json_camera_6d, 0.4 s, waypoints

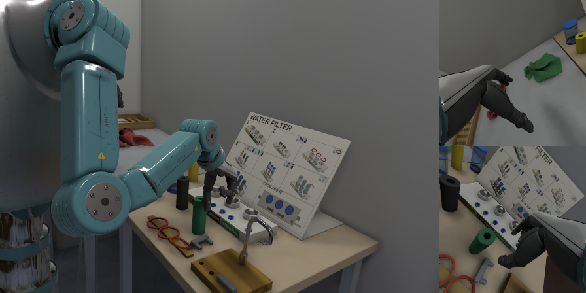R -3 144 866, -12 95 29, 72 -11 68, 38, tips 15 11 124, 15 85 125, 6 43 74. L -411 -149 1251, -7 96 28, -55 19 -81, 96, tips 15 12 123, 21 -106 124, 4 -106 125. Base. Camera 480, 7 -96 -28
{"right": {"position": [-0.003, 0.144, 0.866], "rotation": [-0.678, -0.296, 0.673, 0.725, -0.114, 0.679], "gripper": 0.038, "thumb": [0.015, 0.011, 0.124], "index": [0.015, 0.085, 0.125], "middle": [0.006, 0.043, 0.074]}, "left": {"position": [-0.411, -0.149, 1.251], "rotation": [0.834, 0.209, -0.510, -0.547, 0.194, -0.814], "gripper": 0.096, "thumb": [0.015, 0.012, 0.123], "index": [0.021, -0.106, 0.124], "middle": [0.004, -0.106, 0.125]}, "base": [0.000, 0.000, 0.000]}

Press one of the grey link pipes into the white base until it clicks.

{"right": {"position": [-0.047, 0.205, 0.852], "rotation": [-0.709, -0.309, 0.634, 0.690, -0.119, 0.714], "gripper": 0.042, "thumb": [0.015, 0.008, 0.124], "index": [0.015, 0.086, 0.126], "middle": [0.006, 0.043, 0.075]}, "left": {"position": [-0.411, -0.149, 1.251], "rotation": [0.834, 0.209, -0.510, -0.547, 0.194, -0.814], "gripper": 0.096, "thumb": [0.015, 0.012, 0.123], "index": [0.021, -0.106, 0.124], "middle": [0.004, -0.106, 0.125]}, "base": [0.000, 0.000, 0.000]}
